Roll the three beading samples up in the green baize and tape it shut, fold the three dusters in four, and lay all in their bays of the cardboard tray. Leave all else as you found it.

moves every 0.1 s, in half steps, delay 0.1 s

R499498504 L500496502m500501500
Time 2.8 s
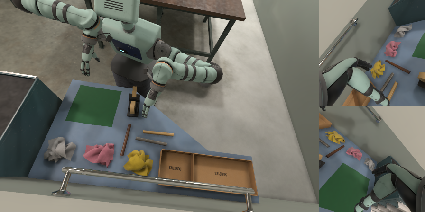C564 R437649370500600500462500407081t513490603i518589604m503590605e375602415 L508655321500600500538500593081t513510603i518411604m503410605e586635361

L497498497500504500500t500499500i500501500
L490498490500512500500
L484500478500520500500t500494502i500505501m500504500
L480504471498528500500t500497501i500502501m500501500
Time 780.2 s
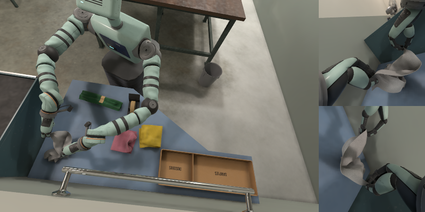C564 R385694298463592490495488401000t513536603i518548605m503547605e374657395 L417691275462593499577532555000t513465603i517455605m504456605e512668330

R513470525498510491500i500498500 L523470524503492497500
R513468525497508493500 L523470524503492497500e525476499
R513468525497506493500t500503499i499497499m500499500 L523470524502492498500
R512470527498508491500e488486506 L524468522504492499500
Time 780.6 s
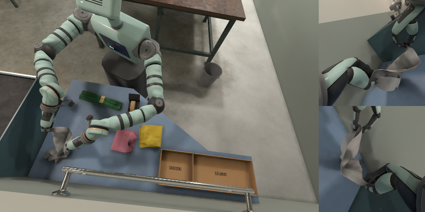C564 R388688303468594491488486402000t513536604i518548605m503547605e370655396 L423685280465594498574529561000t513465603i517455605m504457605e519664330

R510470527496508491500 L524470522504492499500
R511470525495506493500t500504499m500498499 L523470524504492499500
R513470525497506493500t500503499 L525470524504492499500
R512470527497508493500 L525470524504492499500
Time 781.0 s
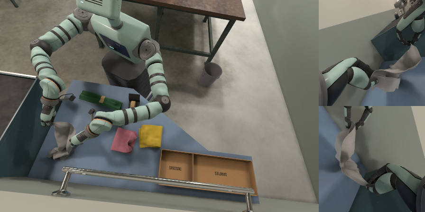C564 R391682308473596489481484403000t513536604i517548605m503547605e366652398 L428679284465594498569527567000t513465603i517455605m504457605e526659330

R512470527498508491500 L524472522504492499500
R510476521497504493500 L518478518502494498500
R507484514499502496500 L511484513502496498500
R502490509500502498500 L507490508
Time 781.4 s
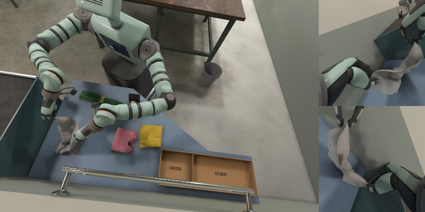C564 R394676313478597488476483405000t513536604i517548605m503547605e364650400 L434674288466594498565525571000t513465603i517455605m504457604e532655332

hold
hold
hold
hold
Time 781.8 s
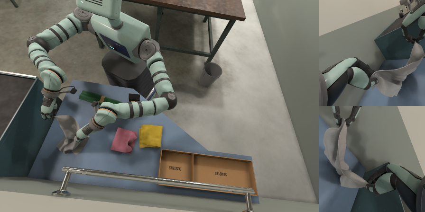C564 R394675313479597488475483405000t513536604i517548605m503547605e364650400 L435674289466594499565524572000t513465603i517455605m504457604e533654332

hold
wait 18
R502490511498502500500 L503490507500498500500
R502480517498504498500 L508482512500496500500
R503472521499506496500 L511472517500494500500
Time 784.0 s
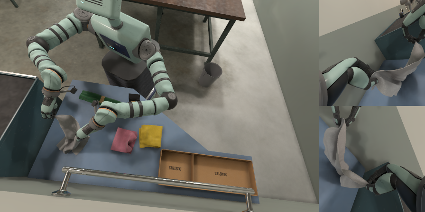C564 R394674314479597488474482405000t513536604i517548605m503547605e364650400 L435673290466594499564524573000t513465603i517455605m504457604e533654332

R505468524499506496500 L512468519500494498500
R505464526499506496500 L514466520502494498500
R505464526499508496500 L514466520502492498500
R507464524499508496500 L514466520500492498500
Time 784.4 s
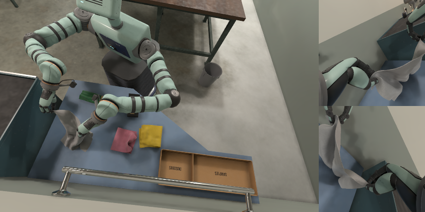C564 R395667319482598488469482407000t513536604i517548605m503547605e362646401 L438666293467594498561523576000t513465603i517455605m504457604e535650333

R507464524499508494500 L514466520502494498500
R507464524499508494500 L512466521502494498500
R507462524499506496500 L512466519500494498500
R507464522497506495500 L514466520502494498500
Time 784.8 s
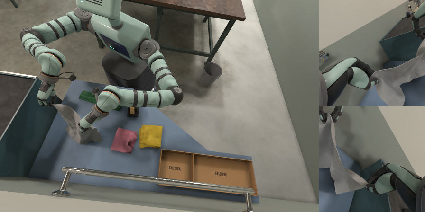C564 R397660324485598488462483409000t513536604i517548605m503547605e362641402 L441659297468595497557521580000t513465603i517455605m504457604e538645334

R507462522497508495500 L514464520502494498500
R507462522497508493500 L514466521502494498500
R507462522497508493500 L514466521502494498500
R508464520499508496500 L514464520502494498500
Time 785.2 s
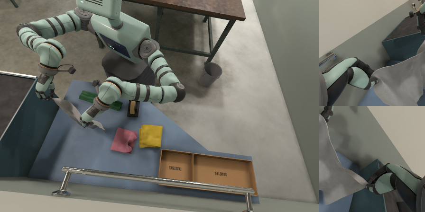C564 R399652328488598486457482412000t513536604i517548605m503547605e361635404 L445653301469595497553519583000t513465603i517455605m504457604e540640336

R508464518499508496500 L514466520502494498500
R507470516499506496500 L511474517500494498500
R505478513499504496500 L506480512500496498500
L503488507
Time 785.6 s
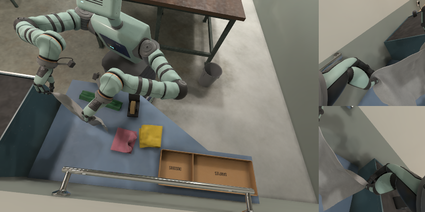C564 R401646331491599486452483414000t513536604i517548605m503547605e362629405 L448647304470595497549518585000t513465603i517455605m504457604e541636337

hold
hold
hold
hold
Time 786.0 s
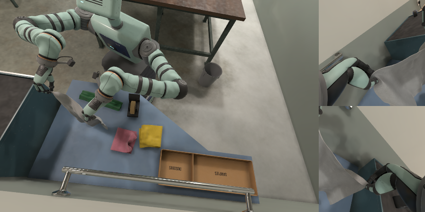C564 R401645331491599486451483414000t513536604i517548605m503547605e362628405 L448646304471596497549517585000t513465603i517455605m504457604e541636337

R499496504
hold
hold
hold
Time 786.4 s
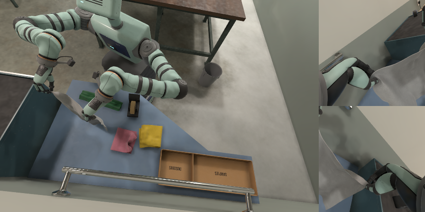C564 R401645331491599486451483414000t513536604i517548605m503547605e362628405 L448646304471596497549517585000t513465603i517455605m504457604e541636337

hold
hold
hold
hold
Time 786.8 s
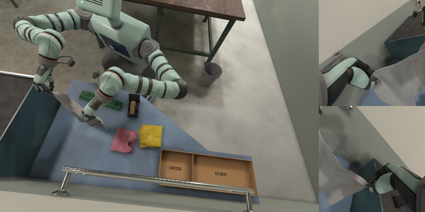C564 R401645331491599486451483414000t513536604i517548605m503547605e362628405 L448646304471596497549517585000t513465603i517455605m504457604e541636337

hold
hold
hold
hold
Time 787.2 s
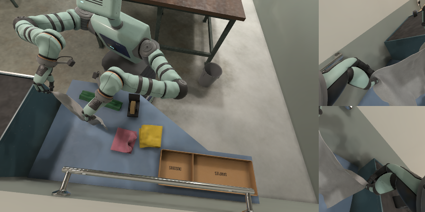C564 R401645331491599486451483414000t513536604i517548605m503547605e362628405 L448646304471596497549517585000t513465603i517455605m504457604e541636337

hold
hold
hold
hold
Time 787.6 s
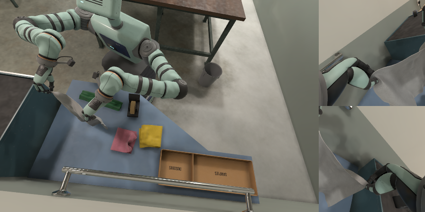C564 R401645331491599486451483414000t513536604i517548605m503547605e362628405 L448646304471596497549517585000t513465603i517455605m504457604e541636337

hold
hold
hold
hold
hold
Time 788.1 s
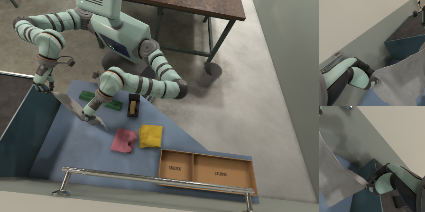C564 R401645331491599486451483414000t513536604i517548605m503547605e362628405 L448646304471596497549517585000t513465603i517455605m504457604e541636337

R500498508498500500500 L500498508499500496500
R501502513498500498500 L501500513496498491500
R502506517499500496500 L503504515493498486500
R504506519497498493500 L506508520491498484500
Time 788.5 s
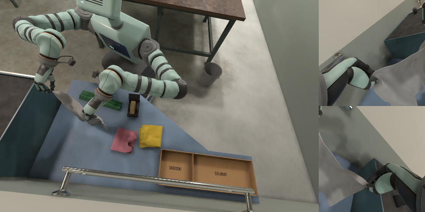C564 R402646333492599485451483415000t513536604i517548605m503547605e362628406 L448647305475597495549517585000t513465603i517455605m504457604e540635337

R505506522497498493500 L506508520491496484500
R505506522499500494500 L506506520492496482500
R503508521499500494500 L506506520492498482500
R503508521499498494500 L506508520492498482500
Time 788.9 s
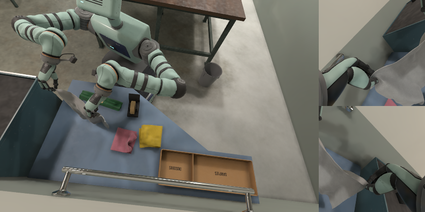C564 R403648337497599483451484414000t513536604i517548605m503547605e359629408 L450649309488599488549516585000t513465603i517455605m504457604e539633337

R504508519499498494500 L506508520492496482500
R504508519499500496500 L506508520494496482500
R503508521499500496500 L506508520492498482500
R506508520499498494500 L506508518491498484500
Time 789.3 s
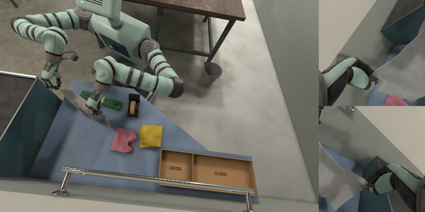C564 R404651340501598482451485414000t513536604i517548605m503547605e356631410 L452652313502598482549515586000t513465603i517455605m504457604e536631336

R505504515499500494500 L505506515495498487500
R501502513499500496500 L502502511496498491500
L500500508497498495500
hold
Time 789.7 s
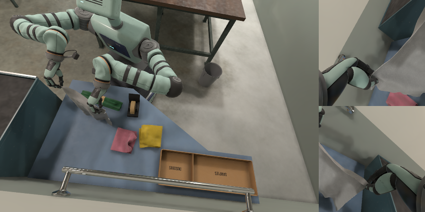C564 R405653343505598481451486414000t513536604i517548605m503547605e354632412 L453654315511597477549514586000t513465603i517455605m504457604e533630335

hold
hold
hold
hold
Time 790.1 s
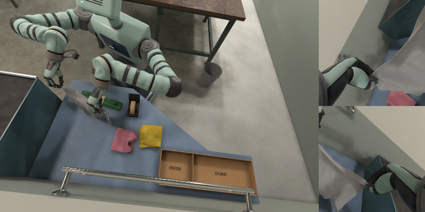C564 R405652343505598482451487414000t513536604i517548605m503547605e354632412 L453654315511597478549514586000t513465603i517455605m504457604e533629335

R500496502
hold
hold
hold
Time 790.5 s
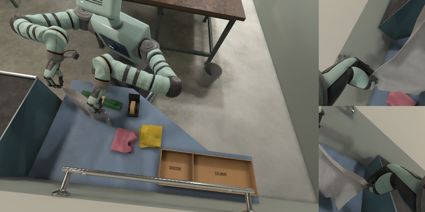C564 R405652343505598482451487414000t513536604i517548605m503547605e354632412 L453654315511597478549514586000t513465603i517455605m504457604e533629335

hold
hold
hold
hold
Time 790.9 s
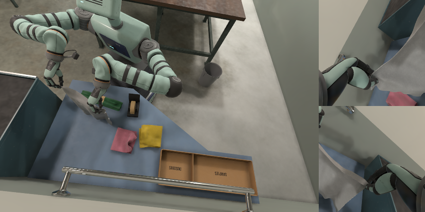C564 R405652343505598482451487414000t513536604i517548605m503547605e354632412 L453654315511597478549514586000t513465603i517455605m504457604e533629335

hold
hold
hold
hold
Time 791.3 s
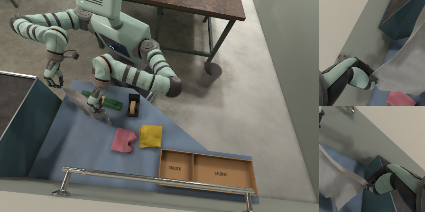C564 R405652343505598482451487414000t513536604i517548605m503547605e354632412 L453654315511597478549514586000t513465603i517455605m504457604e533629335

hold
hold
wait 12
R497504493500500502500 L495504495
R491512484499500504500 L491512484500500502500
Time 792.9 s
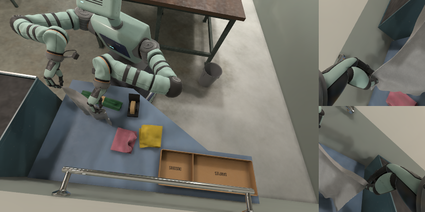C564 R405652343505598482451487414000t513536604i517548605m503547605e354632412 L453654315511597478549514586000t513465603i517455605m504457604e533629335

R487522477499500504500 L487520475499500506500
R484526472497502505500 L484524472499502506500
R482528469497502505500 L482528469499502506500
R482530469499500506500i500496499 L482528469498500508500
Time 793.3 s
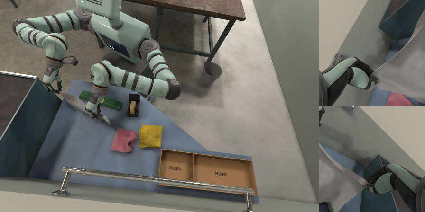C564 R402657337502598481451484414000t513536604i517548605m503547605e354636410 L450659309508597477549516586000t513465603i517455605m504457604e532634334

R484528472498500508500i500497499 L484528472496500507500
R484528472496502507500 L484530472497502505500
R482530471497502505500 L484530472499502506500
R482530471499500506500t501504499 L482530471498502508500
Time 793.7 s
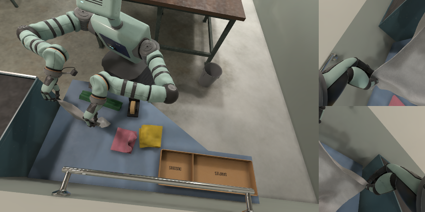C564 R398664330497598480451481415000t513536604i517548605m503547605e356643407 L446666302504597476549519585000t513465603i517455605m504457604e531640332

R482530471498500508500t500503499 L482528471498502508500
R484530472498502508500t501504499i500496499 L484528472498500508500
R484528472498502508500t501506498i500495499 L484530472498502508500
R482528469498502508500t501507497i500494498m500497499 L482530469498502510500
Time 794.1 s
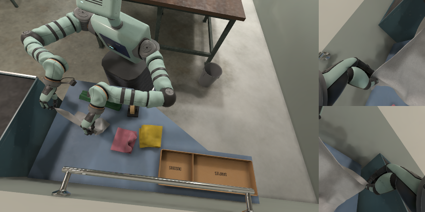C564 R394672323491598480451478415000t513536604i518548605m503547605e358648405 L442673295498597476548522585000t513465603i517455605m504457604e529646331

R484530470498502510500t501509497i500493498 L482528469500502510500
R482528469500502510500t501510496i499492497m500497499 L484528470500502510500
R482526469500502510500t501511496m501497499 L483526467500502510500
R482524469498502510500 L483522467500502510500
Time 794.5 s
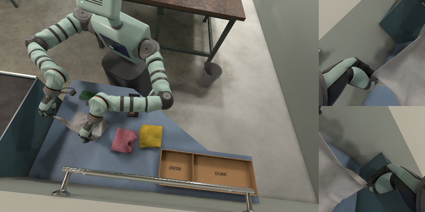C564 R389679315484597480452475416000t513537603i518548605m503544604e361652402 L438681287491597476548525584000t513465603i517455605m504457604e527652330

R481522467498502508500 L481520467498502510500
R481518465498502508500i500491497m500498499 L479518467498502508500
R479516465498502508500 L479516465500502508500
R479514465498502508500 L481512465500502508500
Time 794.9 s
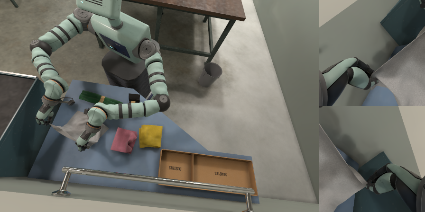C564 R385685307477595481452472417000t513537603i518548605m504544604e366655399 L433686279484596477548528583000t513465603i517455605m504457604e524657330

R486508472499502506500 L484508472498502508500
R489504483499500504500 L490502481
R493498494t501509497i499492497 L495498493
Rt500504498i499495498m500501500 L498496502500500502500
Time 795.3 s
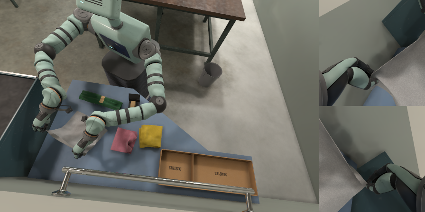C564 R381688300473594481453470417000t513537603i519547605m504543604e371656396 L430689272479595477548530583000t513465603i517455605m504457604e520660329

Rt500503499i499496499m500501501
hold
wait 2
R501498504
R505498513 L501496513
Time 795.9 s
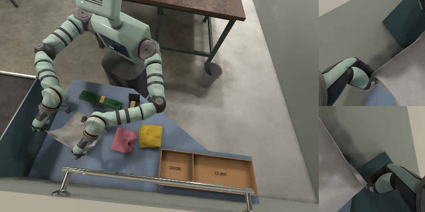C564 R381688300473594481453469417000t512537604i518548606m504544604e371656396 L430689272478595477547531583000t513465603i517455605m504457604e520660329

R509498523 L501498523500500498500
R511498531498500498500 L502502529502500498500
R512502538 L504508536502500498500e508498502
R514510538498500498500t501505498i499495498 L506514536502500498500
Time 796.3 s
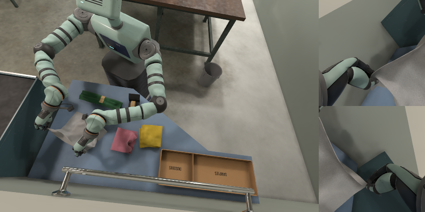C564 R383688303473594480453469417000t512537604i518548606m504544604e368657397 L430690275479595478547530583000t513465603i517455605m504457604e521660330

R514516538498500498500t501506498i499494498m500499500 L509518533502500498500
R515520536498498498500t501508497i499493497 L511520531504500499500
R513522534498498498500t502509497i500492497m500499499 L510520529504500499500
R513522532498500498500t501507497i500493497e487514511 L510520527502500498500
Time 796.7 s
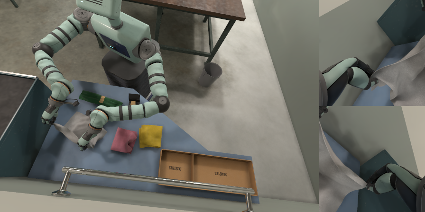C564 R386692311475594478453468418000t512537604i518548606m504543604e363660401 L432695282480596479548528583000t513465603i517455605m504457604e525661330

R513524532497500497500t501506498i500494498 L512520527503500497500
R513524532496500499500t501504499i499495499m500501501 L513518525
R515524532496498499500 L510518527504500499500
R515522532496498499500i499495498 L510518527504500499500
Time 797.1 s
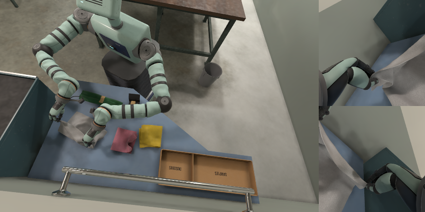C564 R389698318476594475453467418000t513537604i518548606m504543604e360664404 L435700288482596481548526584000t513465603i517455605m504457604e528663331

R515524532496500499500m500499500 L512518527
R515524532494500499500i500495498 L514518528502500498500
R515522532494498499500 L514518528
R515520532496498499500e493516511 L514516530
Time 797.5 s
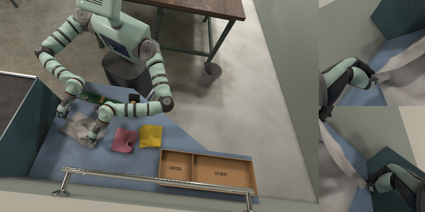C564 R393704324477593471454464419000t512537604i518548606m504543605e359670407 L438705294482597483548524584000t513465603i517455605m504457604e531665333

R517518533497498497500i499494498e496514509 L513514532502500498500
R519516535494498499500e495520511 L517512533
R517514535494500499500e497520512 L518508531502500498500
R512510529496500499500 L513506525
